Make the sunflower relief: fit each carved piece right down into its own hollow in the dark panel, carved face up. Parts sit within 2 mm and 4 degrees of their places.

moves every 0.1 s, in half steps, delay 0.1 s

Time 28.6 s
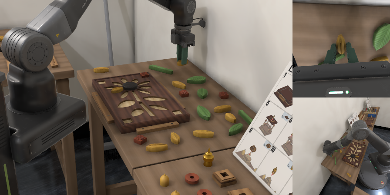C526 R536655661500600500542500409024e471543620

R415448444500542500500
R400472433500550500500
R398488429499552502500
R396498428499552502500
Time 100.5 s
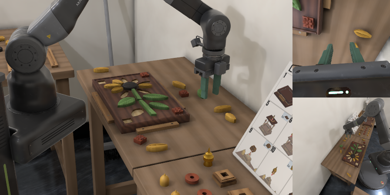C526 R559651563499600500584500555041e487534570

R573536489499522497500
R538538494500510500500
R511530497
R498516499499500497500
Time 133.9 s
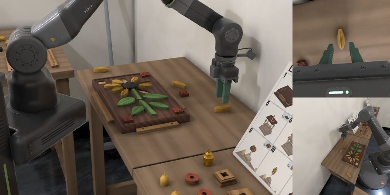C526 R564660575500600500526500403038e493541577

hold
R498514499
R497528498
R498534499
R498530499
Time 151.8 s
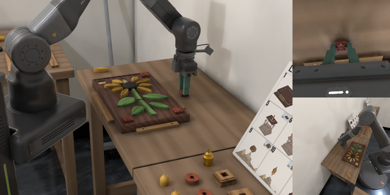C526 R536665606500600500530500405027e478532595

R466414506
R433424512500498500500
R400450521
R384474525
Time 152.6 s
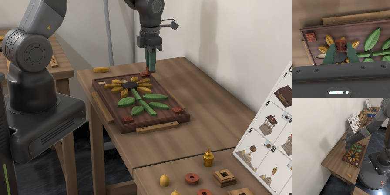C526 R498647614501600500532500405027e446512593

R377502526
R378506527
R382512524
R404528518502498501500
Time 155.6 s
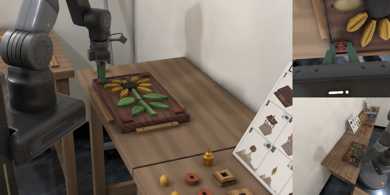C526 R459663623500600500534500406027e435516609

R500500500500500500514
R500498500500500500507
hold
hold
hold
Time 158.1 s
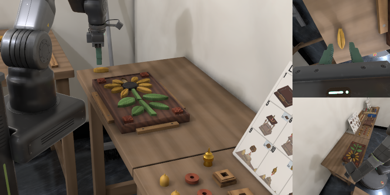C526 R454660663500600500508500400038e427522622

R502526497
R500534496
R499532497
R498522499
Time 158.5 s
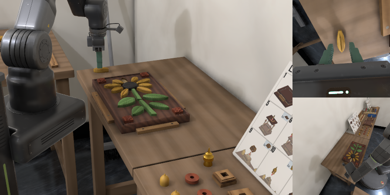C526 R454666663500600500508500400038e428526627

R500510500500500500478
R499504497
hold
hold
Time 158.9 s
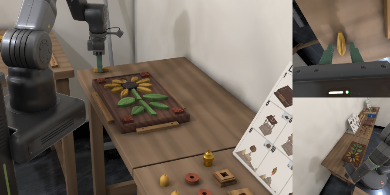C526 R454668663500600499508499400038e428527629

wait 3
R501500498500500500494
hold
hold
R498482499
R499460497500502500500
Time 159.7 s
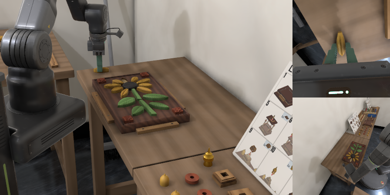C526 R454668663500600499508499400021e428527628

R506432490503514499500
R515418478500530500500
R527430460500548500500
R540452447500562500500
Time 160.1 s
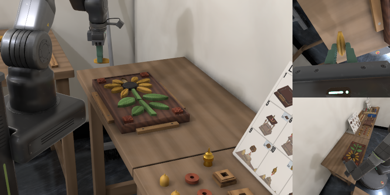C526 R455655661500600500497500400021e427519618

R546472436500566500500
R549486431500566500500
R551494432500566500500
R551500432498568499500
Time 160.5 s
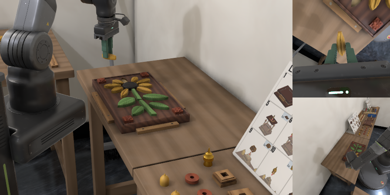C526 R465648648500600501450500413021e431514607

R549506431498568499500
R548514433500564500500
R540528442500552500500
R531538454498540499500
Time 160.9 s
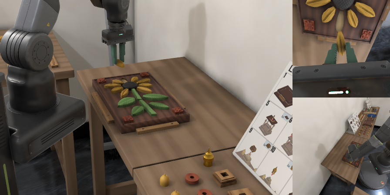C526 R477651631499600501411500454021e440514602

R518538476499522497500
R505532491
R499518497
R498506499500500500500
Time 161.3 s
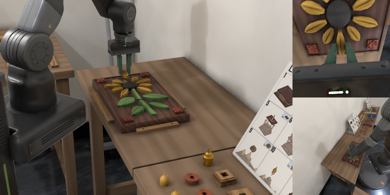C526 R481658627500600500406500466021e445517606

hold
hold
hold
R498502499
R497508501
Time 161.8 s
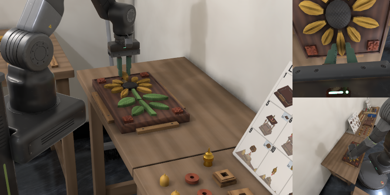C526 R481659627500600500406500466021e445518606

R497510501
R498510499
R499510497
R500510500
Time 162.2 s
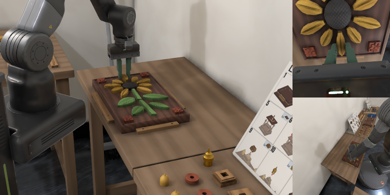C526 R480661627500600500406500466021e446519607

R500510500
R498508499
R498506499
hold
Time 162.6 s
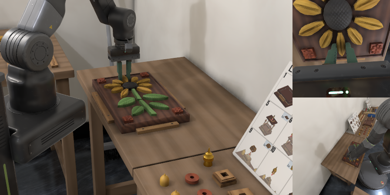C526 R481663627500600500406500466021e447520609

hold
R498500499500500500514
R498498499500500500506
hold
hold
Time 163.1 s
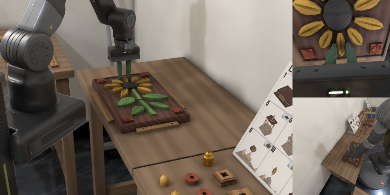C526 R481663627500600500406500466035e447520609

hold
R501496498
R501494498
R498490499
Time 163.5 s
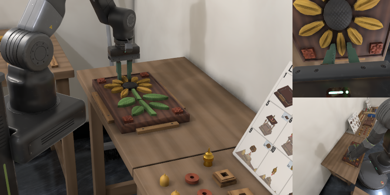C526 R481663627500600500406500466027e447520609

R498480499
R498466499
R500442496
R502420489
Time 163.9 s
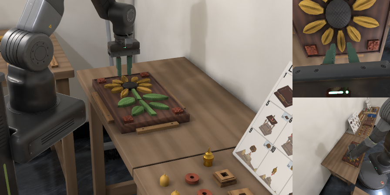C526 R481655627500600500406500466027e443515603

R507404476
R512400463500500500540
R516404452500500500540
R519414444500500500540
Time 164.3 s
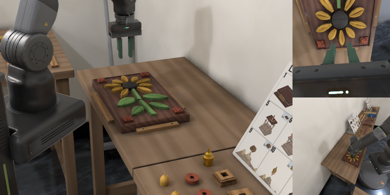C526 R483634619500600501406500466027e432506585

R518430446500500500540
R515446453497500501540
R513466466497500501540
R508480479498500499540
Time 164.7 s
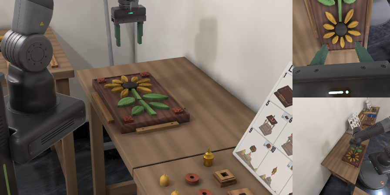C526 R487622609500600500406500466067e426503574

R503490490500500500540
R500496496500500500525
R500500500
hold
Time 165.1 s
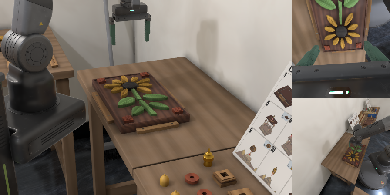C526 R487620608500600500406500466110e425503573

hold
hold
hold
hold
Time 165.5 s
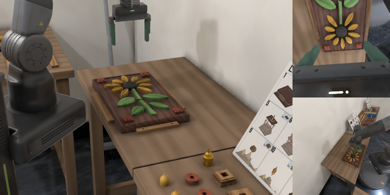C526 R487620608500600500406500466110e425503573

hold
hold
hold
hold
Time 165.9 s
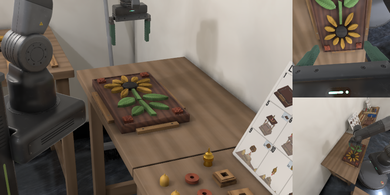C526 R487620608500600500406500466110e425503573

done
